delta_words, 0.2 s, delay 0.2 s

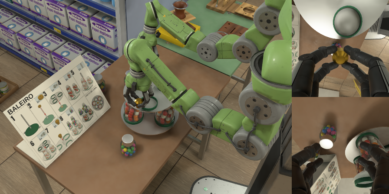R -13 1016 1182, -20 94 -26, 78 -1 -63, 79, tips 19 -48 146, 18 48 147, -18 47 146, -18 -47 147. L -26 935 843, 0 100 -1, 93 0 -36, 12, tips 19 14 145, 18 -14 145, -18 -11 144, -18 10 145. Base. Camera 1197, 0 73 68, 100 0 0

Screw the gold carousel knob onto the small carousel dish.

R left 1 down 1 away 1 tipaway 0 close 1t500500500i500500500m500500500r500500500 L right 33 up 21 away 100 ccw 1 close 12t499489496i500517493m500511496r500488495 B500500500
